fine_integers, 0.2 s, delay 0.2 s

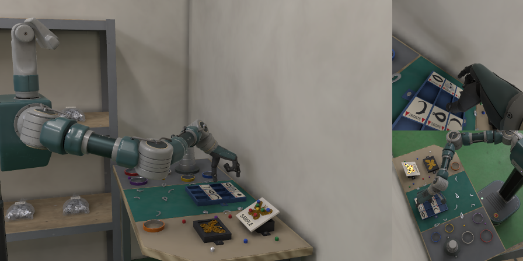R 708 -179 72, 12 -3 -99, 97 -22 13, 51, tips 16 1 124, 15 91 125, 6 44 74, -10 40 66, -21 39 59. Base. Camera -127 -1411 573, 48 85 -22, 87 -49 1
70780,-17894,7160,23736,19030,1210,5121,1551,111,12441,1541,9109,12497,638,4356,7418,-990,4009,6601,-2126,3904,5943,0,0,0

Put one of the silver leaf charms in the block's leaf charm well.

70783,-17884,7163,23739,19031,1217,2503,1672,1991,10665,1648,7257,10741,636,4338,7474,-997,4014,6668,-2054,3911,5942,19,-3,4
